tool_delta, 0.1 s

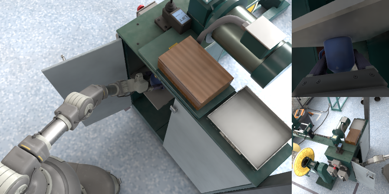R 59 1264 636, 84 36 40, -43 0 90, 77. Camera 1316, 0 92 39, 100 0 0

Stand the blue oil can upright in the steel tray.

R492497495500500500490
